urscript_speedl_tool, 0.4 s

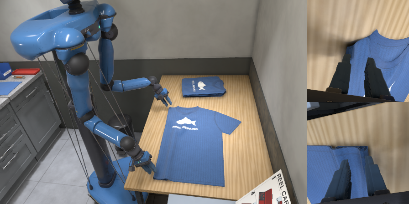R -122 1039 844, 47 88 -9, -86 47 17, 26. L 0 1039 1460, 46 88 -10, 86 -47 -17, 26. Base. Camera 1096, -6 57 82, 99 11 0

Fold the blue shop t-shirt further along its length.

speedl(in_tool([0.000, -0.040, -0.054, -0.11, 0.00, 0.00]), a=5) # right
rq_move(173) # right
speedl(in_tool([-0.001, 0.040, -0.052, 0.11, 0.00, 0.00]), a=5) # left
rq_move(174) # left
set_base([0.000, 0.000, 0.000])
